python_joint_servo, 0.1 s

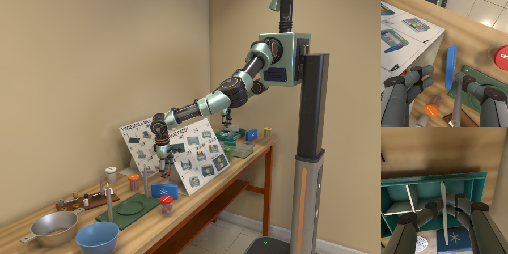R joints 38 11 40 0 -84 86, 566 -375 943, -11 -13 -99, -5 -99 13, 0, tips 0 -8 144, 12 7 146, -12 7 146. L joints -9 63 62 86 -72 -101, 349 625 999, 9 -24 -97, -34 90 -26, 37, tips 0 28 146, 12 -26 146, -12 -26 146. Torso joints 942. Base. Camera -433 1575 1520, 55 -80 -26, -83 -56 -3
right.servo_j([0.671, 0.188, 0.699, 0.007, -1.469, 1.507])
right.gripper.move(0.000)
right.move_thumb(0.000, -0.008, 0.144)
right.move_index(0.012, 0.007, 0.146)
right.move_middle(-0.012, 0.007, 0.146)
left.servo_j([-0.162, 1.108, 1.087, 1.501, -1.252, -1.761])
left.gripper.move(0.037)
left.move_thumb(0.000, 0.028, 0.146)
left.move_index(0.012, -0.026, 0.146)
left.move_middle(-0.012, -0.026, 0.146)
torso.move(0.942)
base.move(0.000, 0.000, 0.000)

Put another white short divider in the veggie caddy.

right.servo_j([0.636, 0.192, 0.750, 0.020, -1.457, 1.511])
right.move_thumb(0.000, 0.017, 0.129)
right.move_index(0.012, -0.013, 0.135)
right.move_middle(-0.012, -0.016, 0.134)
left.servo_j([-0.161, 1.107, 1.087, 1.499, -1.253, -1.761])
left.move_thumb(0.000, 0.028, 0.145)
left.move_index(0.012, -0.027, 0.146)
left.move_middle(-0.012, -0.027, 0.146)
